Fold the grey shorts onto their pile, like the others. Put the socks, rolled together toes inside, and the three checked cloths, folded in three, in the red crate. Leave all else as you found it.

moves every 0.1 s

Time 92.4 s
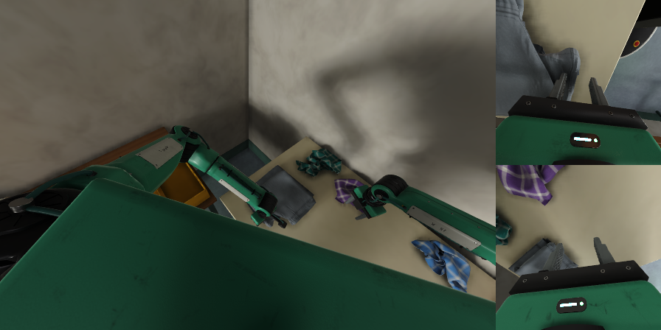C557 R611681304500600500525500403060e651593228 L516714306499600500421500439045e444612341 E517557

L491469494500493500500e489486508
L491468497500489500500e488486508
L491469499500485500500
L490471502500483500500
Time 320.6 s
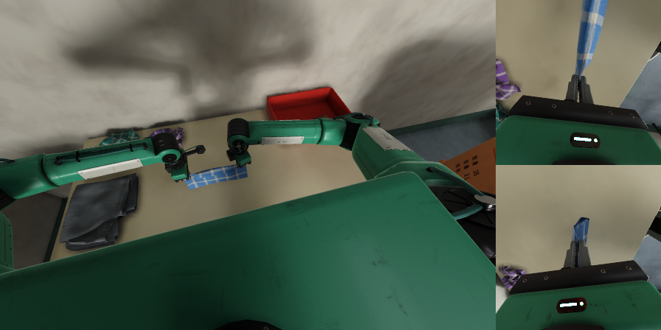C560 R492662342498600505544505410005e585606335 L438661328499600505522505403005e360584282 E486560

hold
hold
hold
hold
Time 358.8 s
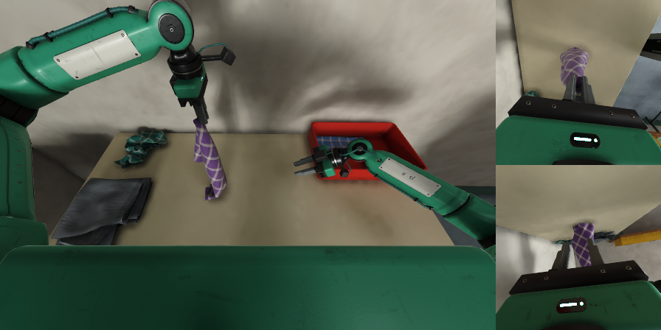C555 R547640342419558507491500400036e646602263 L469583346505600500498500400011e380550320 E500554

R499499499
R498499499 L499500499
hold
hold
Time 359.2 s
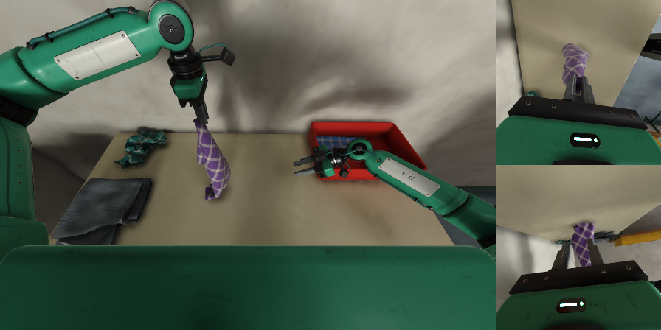C555 R546640342419558507491500400036e646602264 L469583346505600500498500400011e380550320 E500554

hold
hold
R500496499e498496502 L499496499e500495500
R500490499e498490502 L499490499e500489500
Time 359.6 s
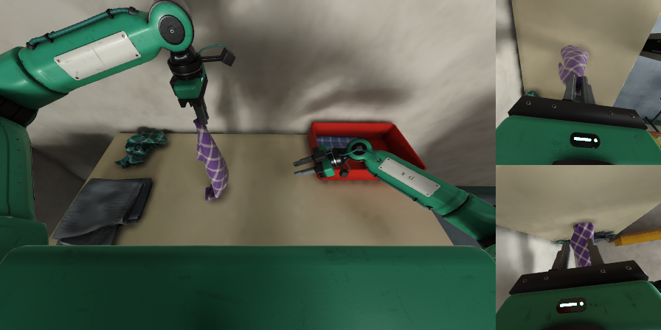C555 R546641342419558507491500400036e646603264 L469583346505600500498500400011e379551320 E500554

R499483499e499484502 L499482498e501483501
R499477499e499481502 L499477498e501480501
R499473499e499478502 L499473499e502477501
R499473499e499478502 L499473499e502476501
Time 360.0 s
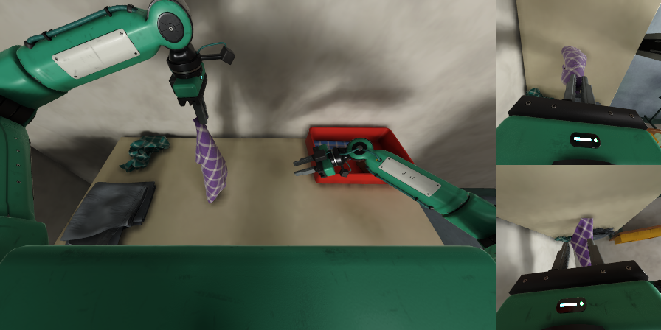C555 R546640342419558507491499400036e646603264 L469582346505600500498500400011e379551320 E500554

R500476499e499479502 L499476499e501478501
R500478499e499480502 L499478499e501480501
R499480499e499481502 L499480499e501481501
R499480499e498482502 L500481499e501481501
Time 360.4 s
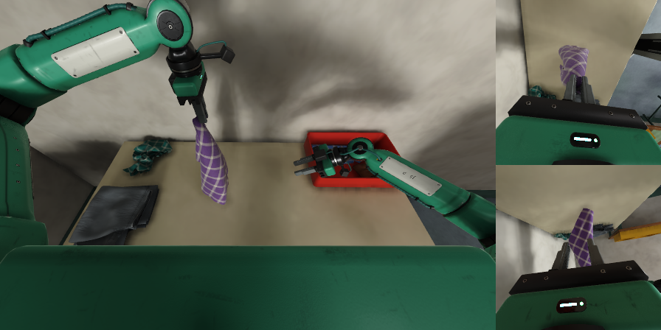C555 R546640342419558507491499400036e646603264 L469582346505600500498500400011e380550320 E500554

R499479499e498482501 L499480498e501480501
R499480499e498481501 L499480498e501480501
R499485498e498483501 L499484499e500483501
R500492498 L499492499
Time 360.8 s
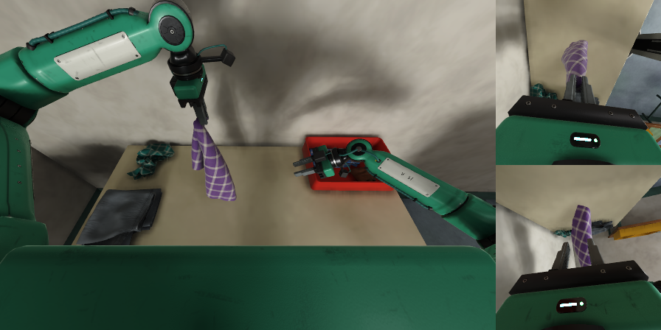C555 R546641342419558507491500400036e646603264 L469584346505600500498500400011e379551320 E500554

R500498499
hold
hold
R499498499
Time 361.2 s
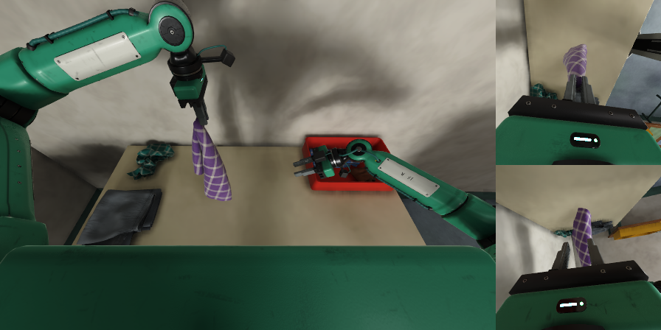C555 R546641342419558507491499400036e646603263 L469584346505600500498500400011e379550320 E500554

hold
hold
hold
hold
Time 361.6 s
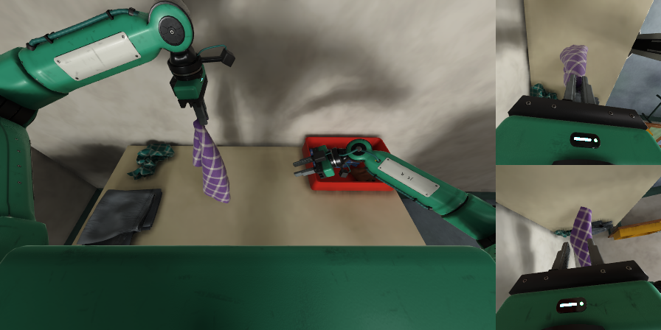C555 R546641342419558507491500400036e646603264 L469584346505600500498500400011e379550320 E500554

hold
hold
hold
hold
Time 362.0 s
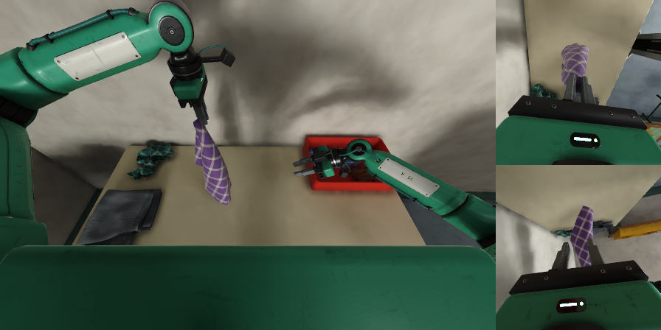C555 R546641342419558507491500400036e646603264 L469584346505600500498500400011e379550320 E500554

hold
hold
hold
hold
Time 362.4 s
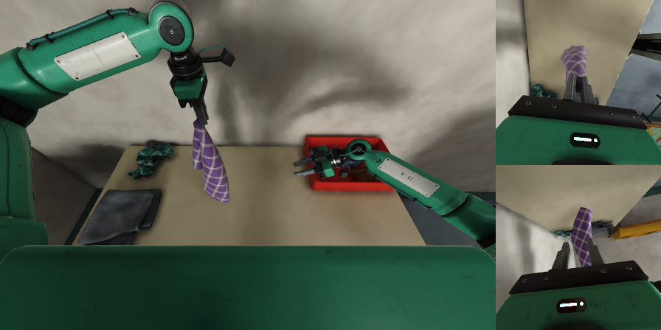C555 R546641342419558507491500400036e646603264 L469584346505600500498500400011e379550320 E500554

hold
hold
hold
hold
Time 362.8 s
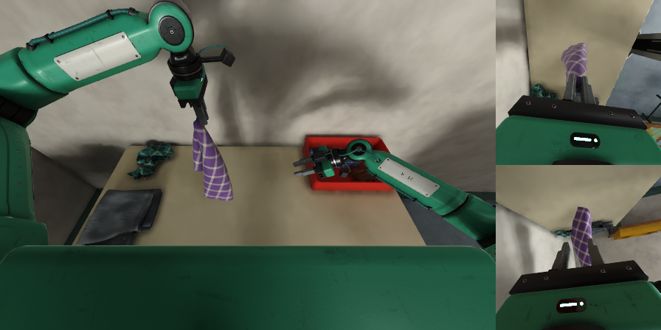C555 R546641342419558507491500400036e646603264 L469584346505600500498500400011e379550320 E500554

hold
hold
hold
hold
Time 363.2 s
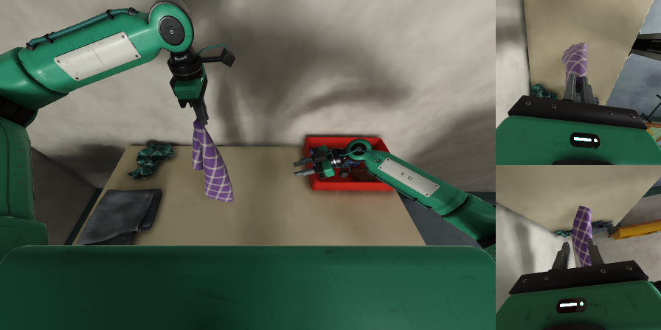C555 R546641342419558507491500400036e646603264 L469584346505600500498500400011e379550320 E500554

hold
hold
hold
hold
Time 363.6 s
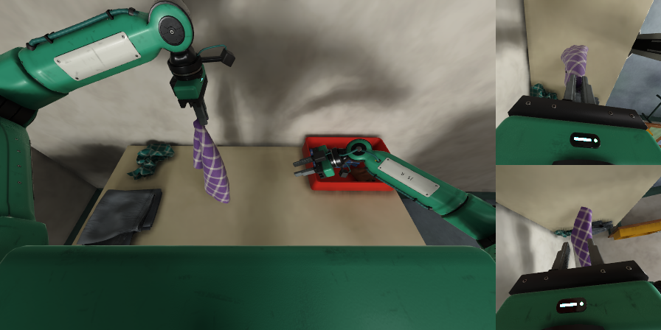C555 R546641342419558507491500400036e646603264 L469584346505600500498500400011e379550320 E500554

hold
hold
hold
hold
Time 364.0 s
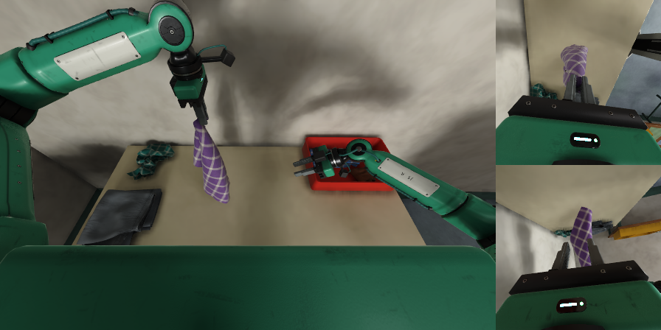C555 R546641342419558507491500400036e646603264 L469584346505600500498500400011e379550320 E500554

hold
hold
hold
hold
